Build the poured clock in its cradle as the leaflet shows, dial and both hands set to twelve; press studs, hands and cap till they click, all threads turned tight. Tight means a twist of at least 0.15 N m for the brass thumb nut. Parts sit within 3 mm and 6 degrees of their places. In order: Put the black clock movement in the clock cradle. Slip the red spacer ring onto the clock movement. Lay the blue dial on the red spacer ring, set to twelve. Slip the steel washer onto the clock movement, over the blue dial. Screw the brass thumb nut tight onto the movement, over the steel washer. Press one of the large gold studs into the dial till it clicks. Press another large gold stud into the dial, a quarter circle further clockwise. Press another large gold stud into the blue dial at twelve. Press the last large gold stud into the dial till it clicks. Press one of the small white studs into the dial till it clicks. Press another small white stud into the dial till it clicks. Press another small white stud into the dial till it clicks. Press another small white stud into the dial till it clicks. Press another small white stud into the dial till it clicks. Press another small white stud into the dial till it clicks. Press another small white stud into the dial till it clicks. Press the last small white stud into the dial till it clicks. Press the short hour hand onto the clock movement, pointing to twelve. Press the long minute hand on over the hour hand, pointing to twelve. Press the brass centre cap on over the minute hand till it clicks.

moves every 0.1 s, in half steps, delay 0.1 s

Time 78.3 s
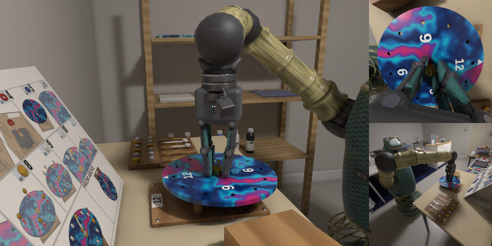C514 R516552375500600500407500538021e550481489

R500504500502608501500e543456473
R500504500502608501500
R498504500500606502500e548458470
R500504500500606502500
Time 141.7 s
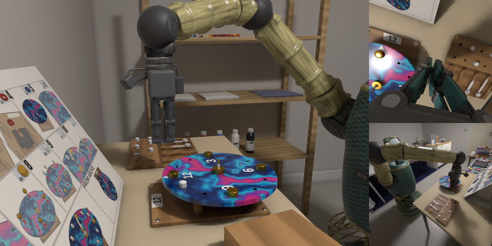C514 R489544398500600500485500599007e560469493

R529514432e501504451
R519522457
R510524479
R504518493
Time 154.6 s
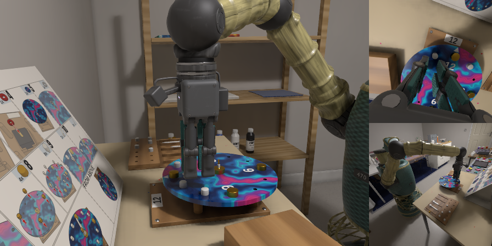C514 R504546364500600500485500599027e564472464

R459494604e488488581
R459498604e490490578
R458504602e490494578
R458506602e489498576
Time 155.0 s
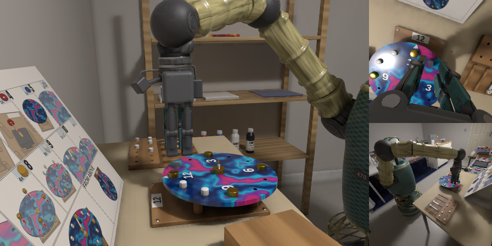C514 R495545386500600499485501599029e562469482

R460508602e491502574
R458510602e492504572
R458516602e492508570
R460518600e494510569
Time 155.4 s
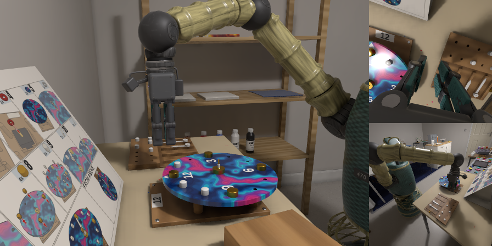C514 R486547408500600499485501599028e560469499

R461522597e493512565
R464526591e491514560
R470532575e491516547
R478532554
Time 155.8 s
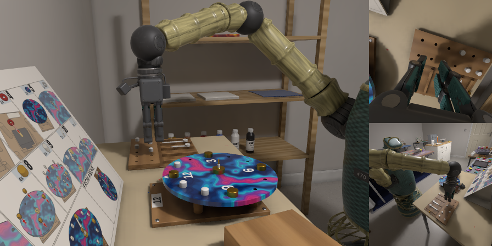C514 R478553429500600500485500599029e558472514

R487526532
R495520514
R499512504
hold
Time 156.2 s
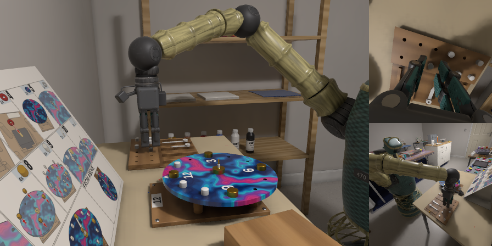C514 R475558435500600500485500599029e557475519

hold
hold
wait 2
R502508500500500500489
R502516500
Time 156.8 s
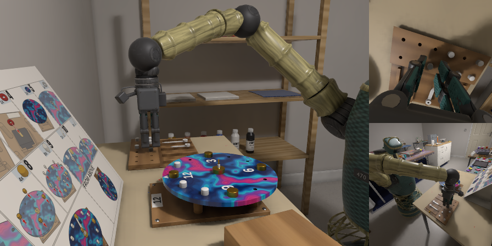C514 R475558435500600500485500599029e557475519

R500518500
R500514500
R500510500
R500506500
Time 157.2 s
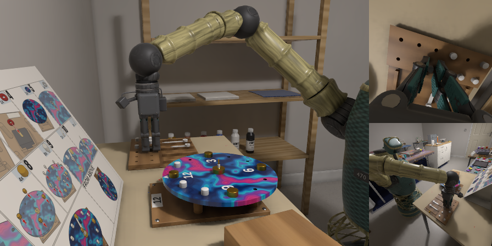C514 R475562435500600500485500599017e556475519

hold
R502502500500500500489
hold
R500500500
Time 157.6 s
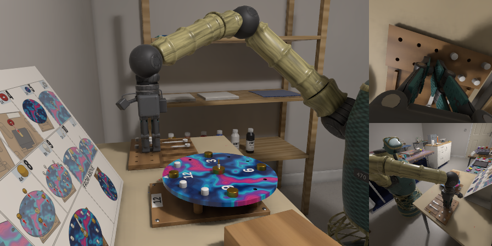C514 R475563435500600500485500599008e556475519

hold
R500498498
R500488498
R503474495
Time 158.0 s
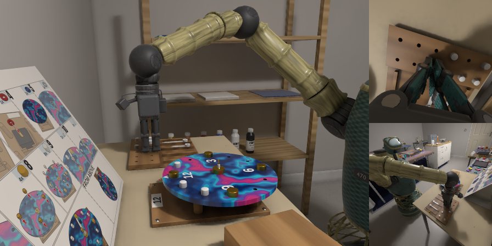C514 R475562435500600500485500599007e556475519

R512458483e509488494
R524446463e512482483
R536446442e517478467
R547454427e519476457
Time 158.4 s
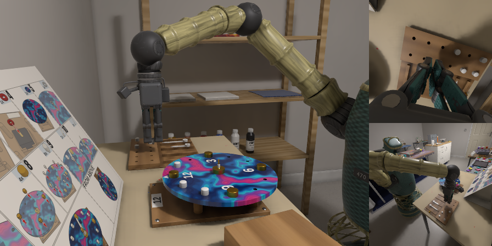C514 R479553430500600500485500599007e558473517

R551464420e517478451
R551470420e517480449
R551476420e515482449
R553482418e514484447
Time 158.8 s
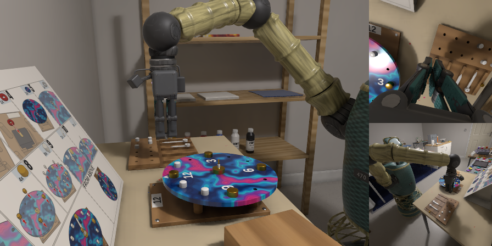C514 R489545413500600500485500599007e562468507

R551492420e512488448
R546502426e509494451
R536514442e505498460
R527522459e499502471
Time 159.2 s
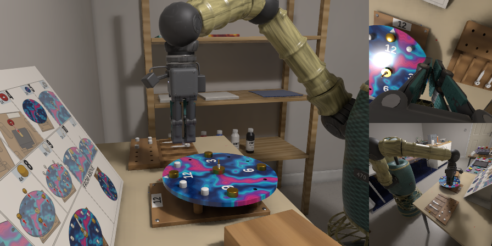C514 R500544396500600500485500599007e565465495

R515522478
R506516490
R501508498
hold
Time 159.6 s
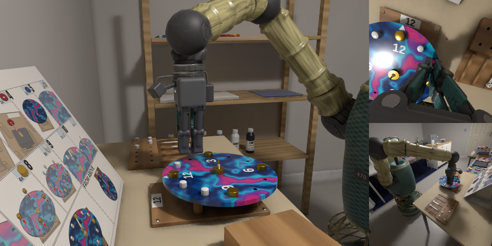C514 R503549392500600500485500599007e565465491

hold
R498504500
R497508503
R499510502
R500508500
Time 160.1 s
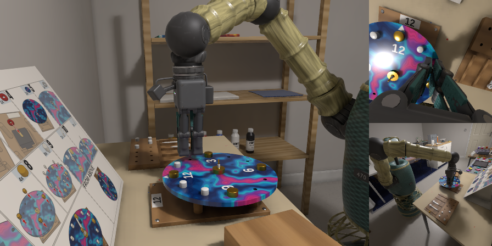C514 R502550392500600500485500599007e564466491

R500506500
R500506500
hold
hold
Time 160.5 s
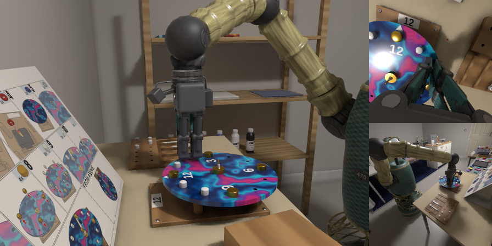C514 R502551392500600500485500599007e564466491

hold
hold
R501502498
R503506495
R503508495
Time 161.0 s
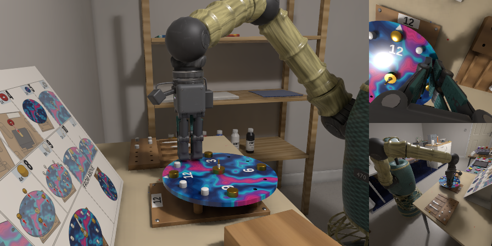C514 R502552392500600500485500599007e564466491

R503510497
R502514500
R502520500
hold
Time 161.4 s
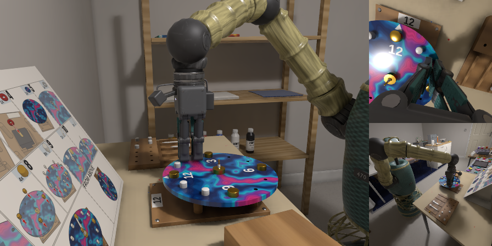C514 R503552392500600500485500599007e564466490

hold
R502510500
R500500500
R500496502
R500492502
